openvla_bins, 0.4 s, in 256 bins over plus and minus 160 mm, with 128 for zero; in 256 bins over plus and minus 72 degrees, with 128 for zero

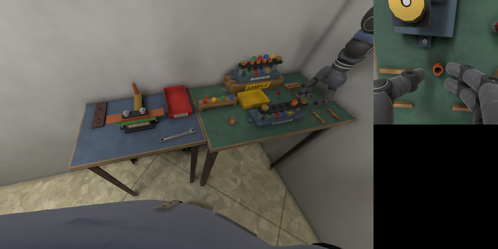R 627 -126 717, 1 60 80, -23 -78 58, 33, tips 0 -29 176, 15 27 178, -15 27 178. Base. Camera 555, -1 -60 -80

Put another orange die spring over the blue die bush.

127 133 136 128 128 128 41 128 132 128 128 124 128 128 124 128 128 128 128
